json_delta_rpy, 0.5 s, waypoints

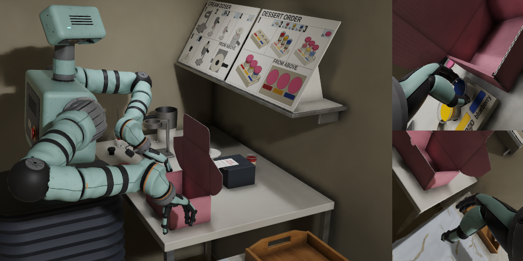R 223 -410 88, -1 0 -100, 97 23 -1, 64, tips 12 1 105, 18 77 105, 3 77 105. L 323 -35 51, 0 0 -100, -95 31 0, 34, tips 13 -14 104, 18 -61 105, 3 -60 105. Base. Camera -258 -1478 765, 42 84 -33, 89 -45 1

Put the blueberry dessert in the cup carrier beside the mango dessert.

{"right": {"position": {"x": 0.1, "y": -0.1, "z": -0.1}, "rotation": {"roll": 0.0, "pitch": -0.1, "yaw": 0.0}, "thumb": {"thumb_x": 0.0, "thumb_y": 0.8, "thumb_z": 0.0}, "index": {"index_x": 0.0, "index_y": 0.2, "index_z": 0.0}, "middle": {"middle_x": -0.1, "middle_y": -0.1, "middle_z": 0.0}}, "left": {"position": {"x": 0.1, "y": -0.3, "z": 0.1}, "grip": 0.51, "thumb": {"thumb_x": -0.2, "thumb_y": 4.1, "thumb_z": 0.2}, "index": {"index_x": 0.3, "index_y": -2.8, "index_z": 0.3}, "middle": {"middle_x": 0.1, "middle_y": -2.7, "middle_z": 0.4}}}
